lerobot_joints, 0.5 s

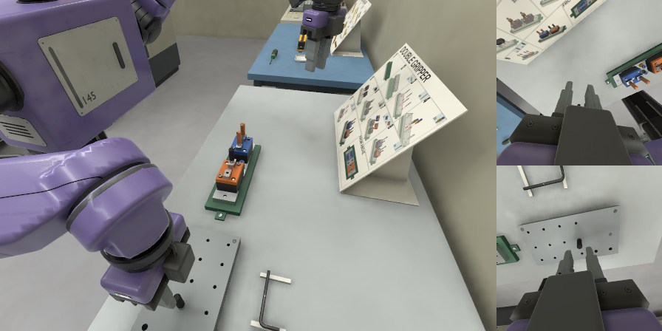R joints 134 70 40 119 -54 -92 66, 436 -317 114, 0 0 -100, 4 -100 0, 27. L joints 141 22 27 77 -8 -89 4, 580 246 252, 0 0 -100, -67 -75 0, 26. Torso joints 772. Base. Camera 580 -408 471, -20 71 -68, 96 27 0
{"right_j1.pos": 134.1, "right_j2.pos": 69.6, "right_j3.pos": 40.3, "right_j4.pos": 118.5, "right_j5.pos": -53.7, "right_j6.pos": -92.0, "right_j7.pos": 66.4, "right_grip.pos": 28, "left_j1.pos": 140.9, "left_j2.pos": 21.8, "left_j3.pos": 26.7, "left_j4.pos": 77.0, "left_j5.pos": -7.7, "left_j6.pos": -89.0, "left_j7.pos": 3.9, "left_grip.pos": 28, "t1.pos": 772.2, "forward.pos": 0.0, "left.pos": 0.0, "turn_left.pos": 0.0}

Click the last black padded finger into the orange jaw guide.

{"right_j1.pos": 125.2, "right_j2.pos": 68.2, "right_j3.pos": 39.5, "right_j4.pos": 117.4, "right_j5.pos": -63.2, "right_j6.pos": -81.9, "right_j7.pos": 63.9, "right_grip.pos": 28, "left_j1.pos": 141.1, "left_j2.pos": 21.8, "left_j3.pos": 26.7, "left_j4.pos": 77.0, "left_j5.pos": -7.6, "left_j6.pos": -89.1, "left_j7.pos": 4.0, "left_grip.pos": 28, "t1.pos": 771.4, "forward.pos": 0.0, "left.pos": -0.1, "turn_left.pos": 0.0}
